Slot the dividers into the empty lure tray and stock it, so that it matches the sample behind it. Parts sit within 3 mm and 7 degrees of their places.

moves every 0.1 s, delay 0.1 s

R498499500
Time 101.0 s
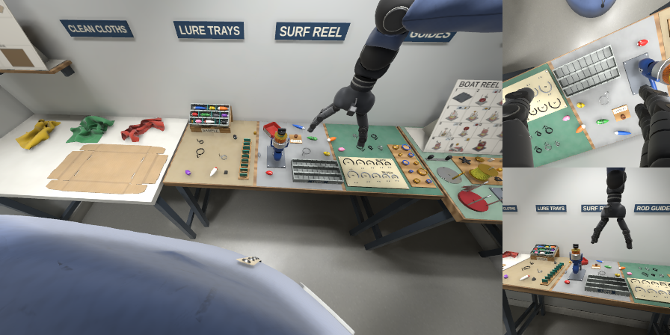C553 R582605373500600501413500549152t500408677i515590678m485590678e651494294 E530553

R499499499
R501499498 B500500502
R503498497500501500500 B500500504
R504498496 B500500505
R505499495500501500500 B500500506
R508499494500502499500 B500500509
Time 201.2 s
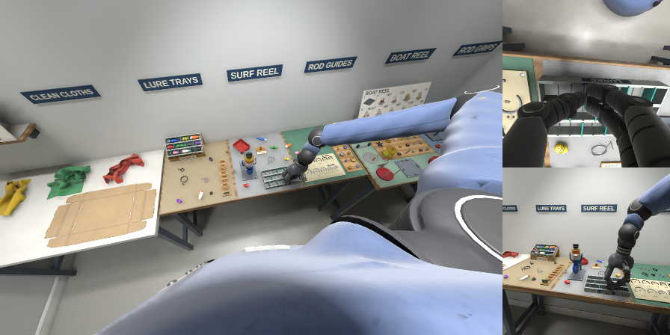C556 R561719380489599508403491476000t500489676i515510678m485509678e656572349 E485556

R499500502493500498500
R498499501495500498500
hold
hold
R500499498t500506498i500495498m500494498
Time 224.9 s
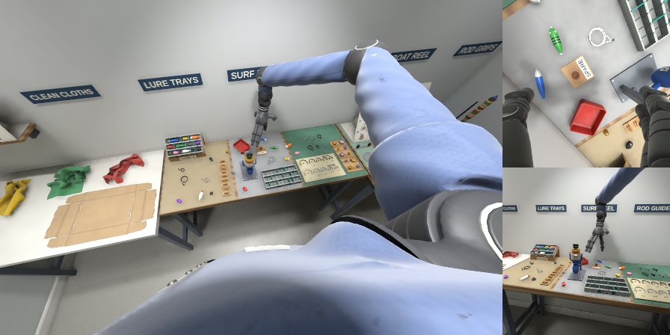C556 R520699449494599484463483409152t500408677i515590678m485591678e588563389 E485556

R511534505500495500500
R502526501501497500500
R500520499501498500500
R499512497
R499504498
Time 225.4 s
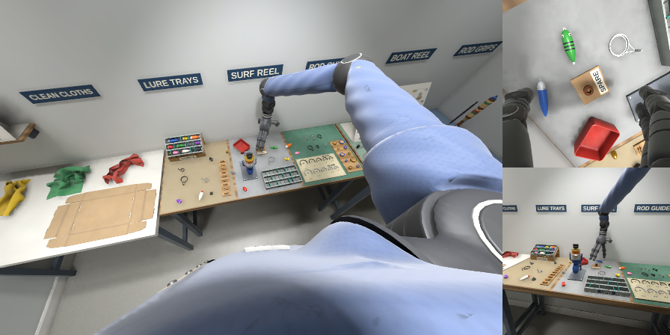C556 R523713450494598483469482407152t500408677i515590678m485591678e584571388 E485556

R499500499
hold
hold
hold
R498505504
R497513509
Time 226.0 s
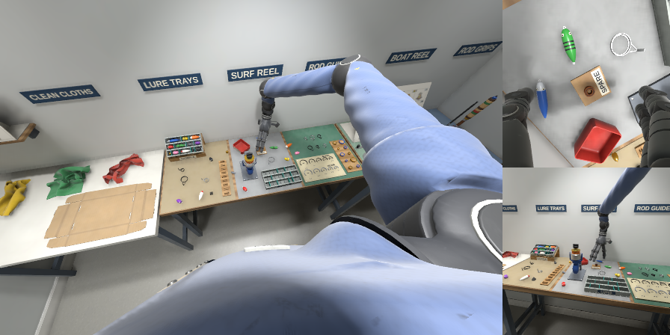C556 R523714452494598483468482407152t500408677i515590678m485591678e582572389 E485556

R497519506
R498519502
R500515499
R500509496
R500502492
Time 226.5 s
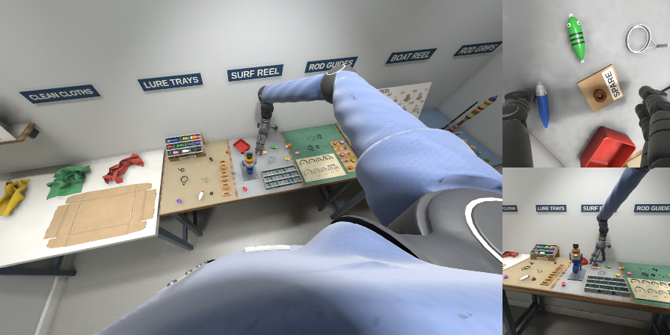C556 R523723453494598483469482407152t500408676i515590678m485591678e576579388 E485556

R499499487
R497499485
R496498486
R495498486
R495497487
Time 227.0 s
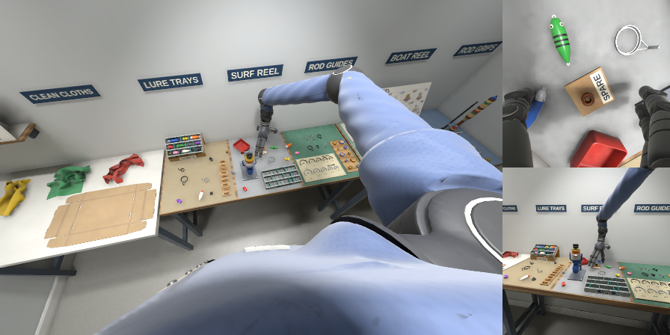C556 R521723447494599484469483407152t500408676i515590678m485591678e582578387 E485556

R496492492
R499485498
R501478501
R502476501
R502482501
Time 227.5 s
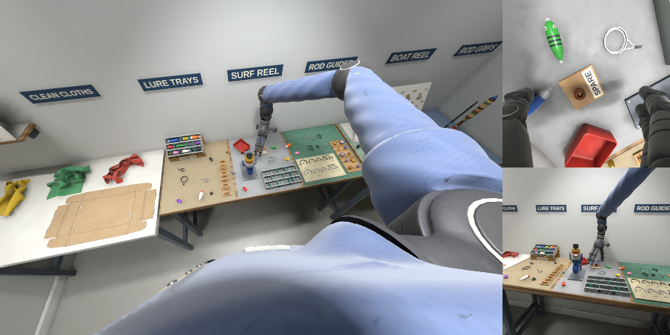C556 R521716446494599484468483407152t500408676i515590678m485591678e586573388 E485556

R500491500
hold
R498497499
hold
hold
